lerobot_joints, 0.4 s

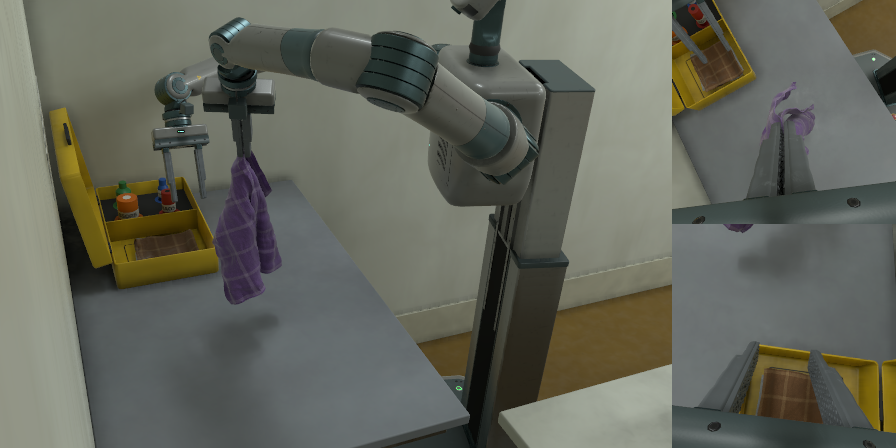R joints 89 32 -97 72 -59 70 -72, 701 -117 208, -12 51 -85, 97 25 2, 58. L joints 134 38 -122 101 -41 67 130, 567 137 440, -4 -38 -93, -99 12 0, 3. Torso joints 763. Base. Camera 572 1495 1045, -12 -86 -49, -99 12 4
{"right_j1.pos": 89.5, "right_j2.pos": 32.1, "right_j3.pos": -96.8, "right_j4.pos": 72.5, "right_j5.pos": -58.7, "right_j6.pos": 70.0, "right_j7.pos": -71.7, "right_grip.pos": 45, "left_j1.pos": 133.6, "left_j2.pos": 37.6, "left_j3.pos": -122.4, "left_j4.pos": 101.0, "left_j5.pos": -40.9, "left_j6.pos": 66.8, "left_j7.pos": 129.9, "left_grip.pos": 2, "t1.pos": 763.0, "forward.pos": 0.0, "left.pos": 0.0, "turn_left.pos": 0.0}

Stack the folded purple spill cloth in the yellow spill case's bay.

{"right_j1.pos": 82.6, "right_j2.pos": 38.4, "right_j3.pos": -88.0, "right_j4.pos": 78.9, "right_j5.pos": -47.0, "right_j6.pos": 66.8, "right_j7.pos": -75.8, "right_grip.pos": 34, "left_j1.pos": 133.6, "left_j2.pos": 37.5, "left_j3.pos": -122.5, "left_j4.pos": 101.0, "left_j5.pos": -40.9, "left_j6.pos": 66.8, "left_j7.pos": 130.0, "left_grip.pos": 3, "t1.pos": 763.0, "forward.pos": 0.0, "left.pos": 0.0, "turn_left.pos": 0.0}
